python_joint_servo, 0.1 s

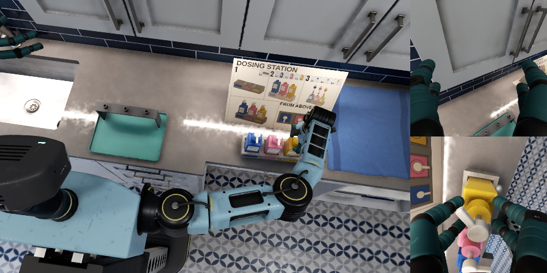R joints 79 80 -101 64 -82 70 -29, 411 -613 153, 0 0 -100, -98 -20 0, 37, tips 19 -27 131, 19 26 131, -19 27 131, -19 -27 131. L joints 39 57 11 137 -103 76 -68, 452 215 601, 84 -49 -24, -50 -86 0, 112, tips 19 66 131, 19 -66 131, -19 -66 131, -19 66 131. Torso joints 919. Base. Camera 29 -307 1201, 32 4 -95, 13 -99 0
right.servo_j([1.385, 1.394, -1.758, 1.111, -1.427, 1.225, -0.510])
right.gripper.move(0.037)
right.move_thumb(0.019, -0.027, 0.131)
right.move_index(0.019, 0.026, 0.131)
right.move_middle(-0.019, 0.027, 0.131)
right.move_ring(-0.019, -0.027, 0.131)
left.servo_j([0.677, 0.989, 0.199, 2.389, -1.805, 1.331, -1.186])
left.gripper.move(0.112)
left.move_thumb(0.019, 0.066, 0.131)
left.move_index(0.019, -0.066, 0.131)
left.move_middle(-0.019, -0.066, 0.131)
left.move_ring(-0.019, 0.066, 0.131)
torso.move(0.919)
base.move(0.000, 0.000, 0.000)

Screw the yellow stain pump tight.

right.servo_j([1.455, 1.394, -1.845, 1.121, -1.419, 1.211, -1.078])
right.move_middle(-0.019, 0.027, 0.130)
